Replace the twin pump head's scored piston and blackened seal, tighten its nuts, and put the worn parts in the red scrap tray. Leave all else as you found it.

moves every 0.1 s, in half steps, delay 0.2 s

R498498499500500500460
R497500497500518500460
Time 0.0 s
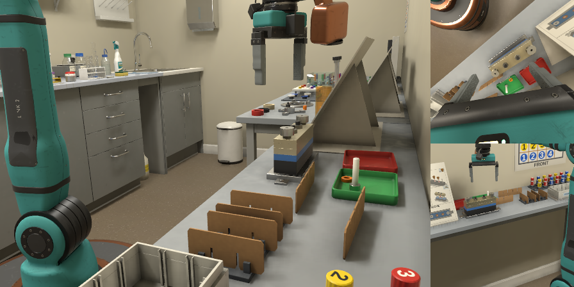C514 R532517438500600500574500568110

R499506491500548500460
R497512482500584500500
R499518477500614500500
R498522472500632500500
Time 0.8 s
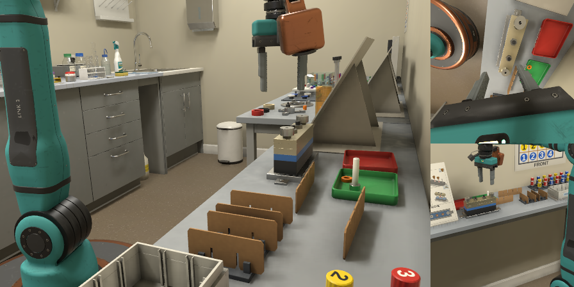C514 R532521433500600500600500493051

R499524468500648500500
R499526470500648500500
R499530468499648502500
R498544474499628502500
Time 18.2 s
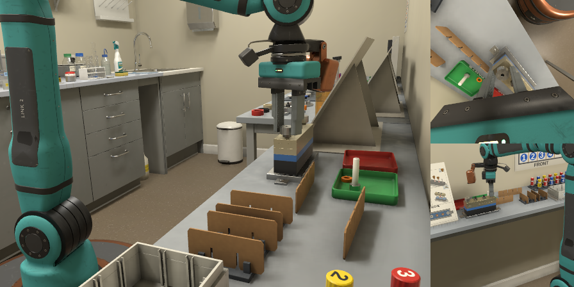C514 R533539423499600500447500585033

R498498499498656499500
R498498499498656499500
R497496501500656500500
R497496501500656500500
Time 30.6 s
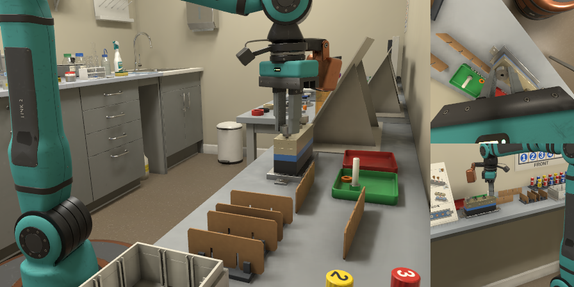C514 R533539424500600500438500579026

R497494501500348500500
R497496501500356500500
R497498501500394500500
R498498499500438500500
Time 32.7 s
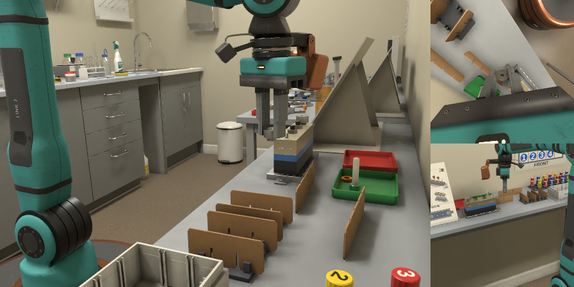C514 R523538406500600501447499585026

R469564453500604500500
R478580468500570500500
R486588483
R494578494
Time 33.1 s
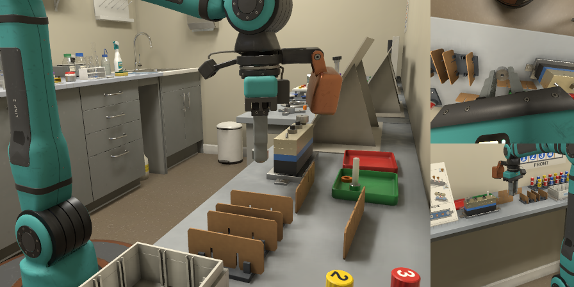C514 R517545396500600500515500599026

R498560499
R497536501
hold
hold
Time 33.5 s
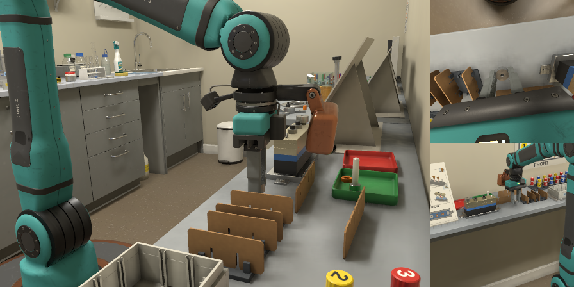C514 R516557394500600500531500595026

hold
hold
R498498499500500500510
R498498499500500500509
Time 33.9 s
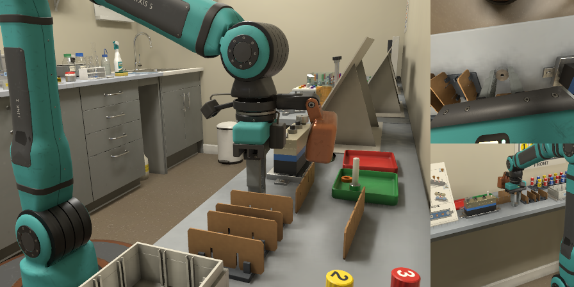C514 R515560394500600500531500595026

hold
hold
R499492502
R499470502
R499442502
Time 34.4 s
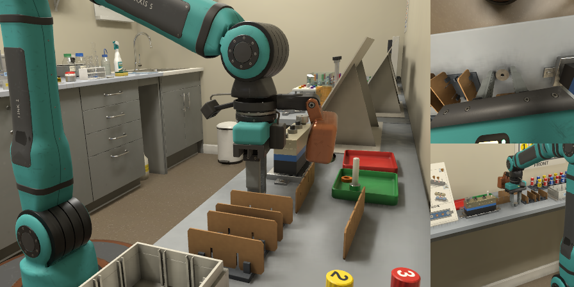C514 R515560394500600500531500595035

R499412502500504500500
R502394507500512500503
R515398532500542500500
R530412560500574500500
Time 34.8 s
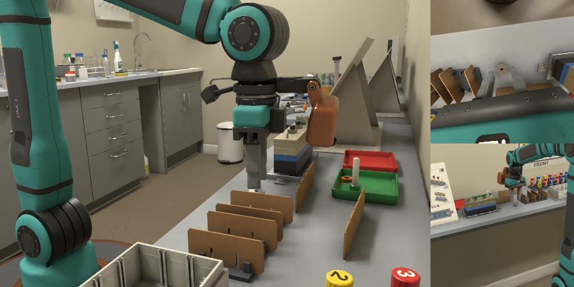C514 R516552394500600500532500595035

R543436585500602500500
R550454595500618500500
R553464600500624500500
R554468603500628500500
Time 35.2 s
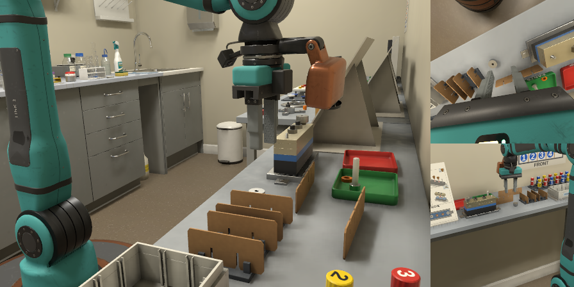C514 R520539403500600500564500577038

R554470603500628500500
R554468603500628500500
R552470602501628498500
R554468603501630498500
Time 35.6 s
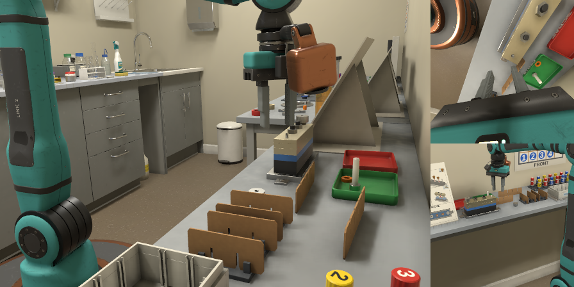C514 R528534418500600500598500520038

R554468603503632499500
R553468605503632499500
R555468605502632501500
R552482602502628501500
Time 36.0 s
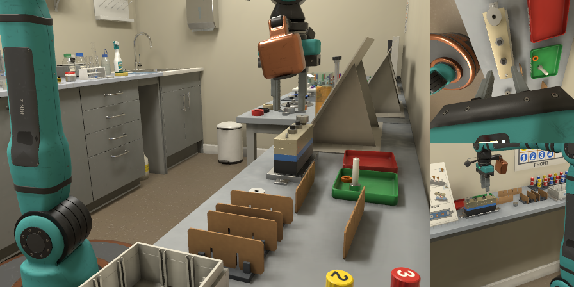C514 R537529434500600499588499453038

R550504595502620501500
R538536575503594499500
R525564548503562499500
R511572524503532499500
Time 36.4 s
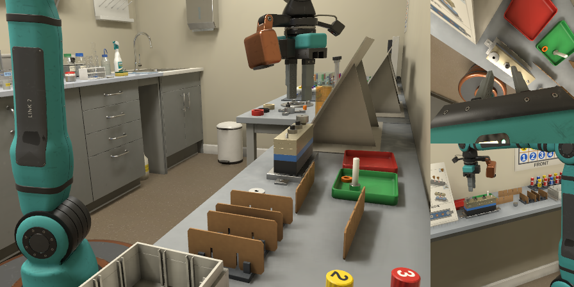C514 R545527450500600499539499408038

R503564509500514500500
R499544504
R497522501500502500500
hold
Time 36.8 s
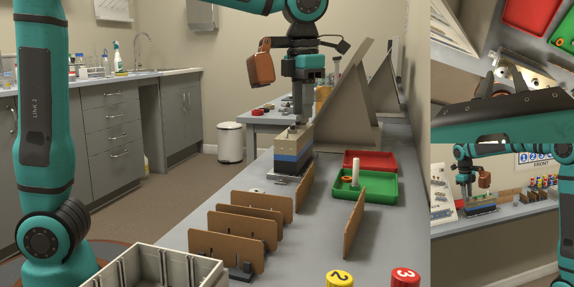C514 R547538454500600500520500402038

hold
hold
hold
R498498499500500500462
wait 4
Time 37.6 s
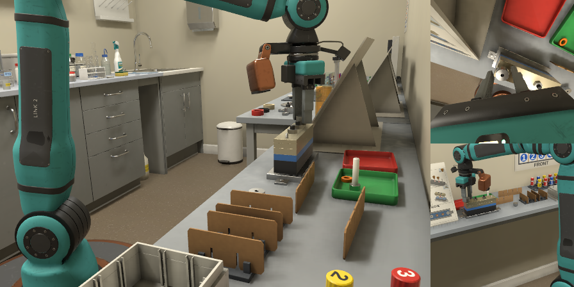C514 R547540454500600500520500402038

hold
hold
hold
R498496499500492500500
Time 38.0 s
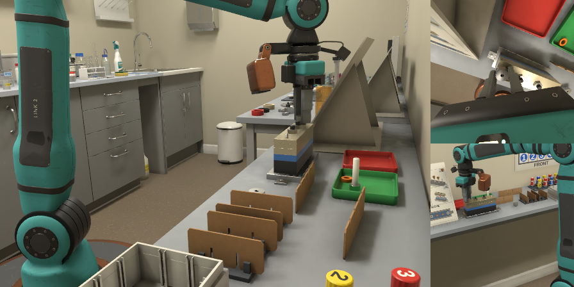C514 R547540454500600500520500402026

R498496499500456500500
R498496499500412500500
R498496499500376500500
R498496499500358500500
R498496499501354498500
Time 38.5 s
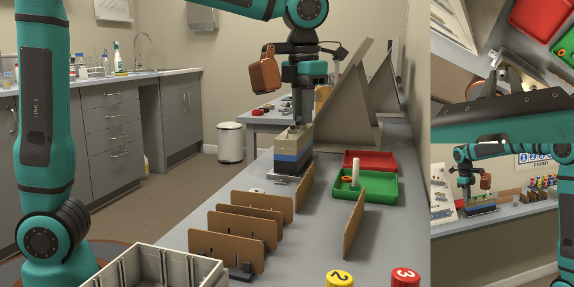C514 R547540454500600500543500410026

R498496499501352498500
R498496499501352498500
R498496499500352500500
R498496499500352500500
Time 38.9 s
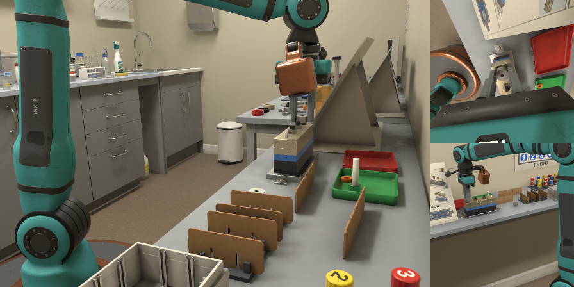C514 R547540454500600500594500466026

R498496499500350500500
R498496499501350498500
R498496499501358498500
R498496499501396498500
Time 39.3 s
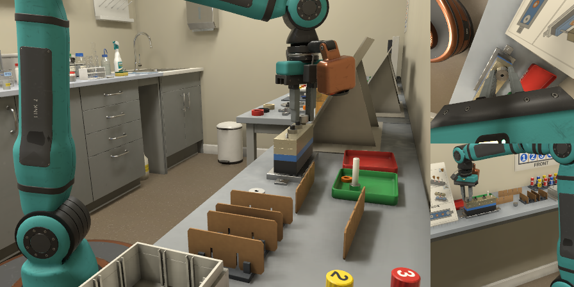C514 R547540454500600500590500543026

R498496499501438498500
hold
hold
hold
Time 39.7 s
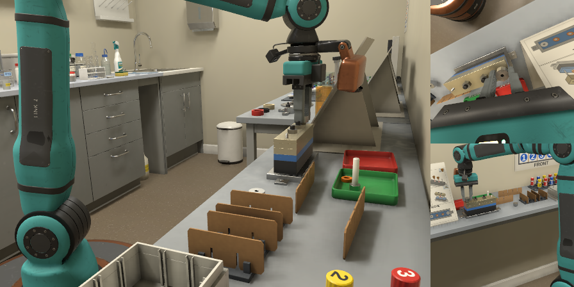C514 R547540454500600500555500584026

hold
R498496499500546500510
R498496499500590500507
R498498499500628500500
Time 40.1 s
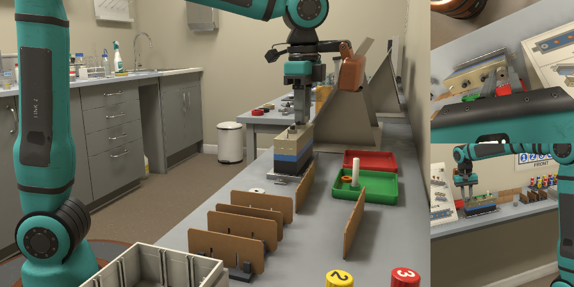C514 R547540454500600500553500585027

R497498501501642498500
R497498501500646500500
R497496501500648500500
R497498501500650500500
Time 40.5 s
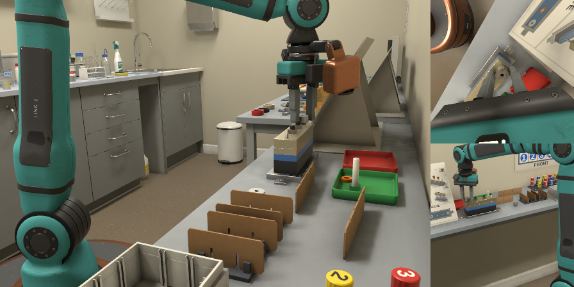C514 R547540454500600500593500537033

R498498499500650500500
R498498499500648500500
R498496499500648500500
R497496501500648500500
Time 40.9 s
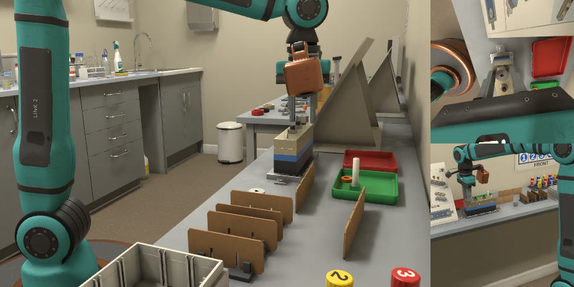C514 R547540454500600500592500460033

R497496501500634500488
R496498501500562500500
R498498499500476500500
R498498499500404500500
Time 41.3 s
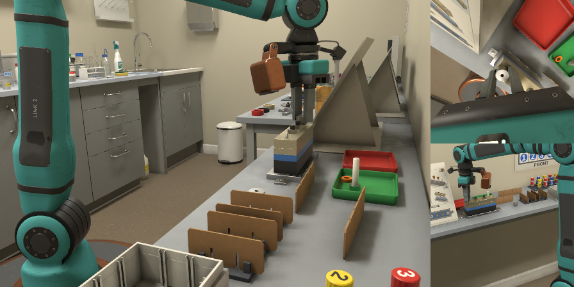C514 R547540454501600500539500408026

R498498499500368500494
R498498499500354500500
R498498499500352500500
R498498499500350500500
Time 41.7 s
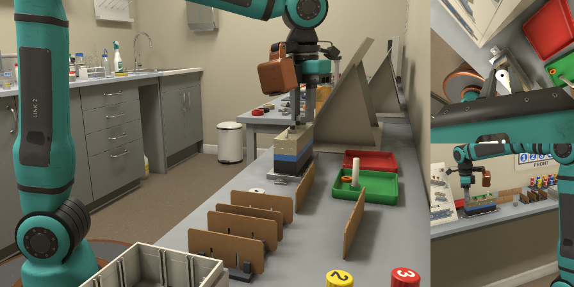C514 R547540454500600500574500432026

R498498499500352500500
R498498499498352499500
R498498499498352499500
R498498499498350499500
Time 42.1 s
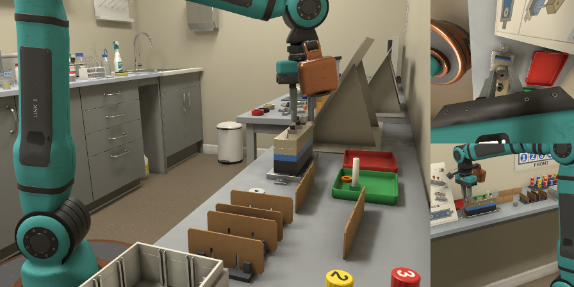C514 R547540454500600500600500505026

R498498499501358498500
R498498499501394498500
hold
hold
